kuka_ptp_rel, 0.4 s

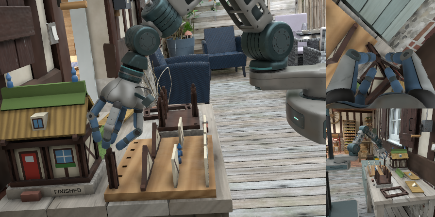R joints 13 -45 29 101 6 25 32, 668 208 153, 40 14 -90, 91 -8 40, 38, tips 0 -29 157, 29 0 158, 0 28 157, -28 0 157. Torso joints 586. Base. Camera 459 1105 460, 7 -96 -25, -99 -5 -10

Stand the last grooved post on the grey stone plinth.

PTP_REL {A1 -0.08, A2 0.25, A3 4.09, A4 0.76, A5 -0.28, A6 -4.85, A7 0.43}
GRIP(38.1)
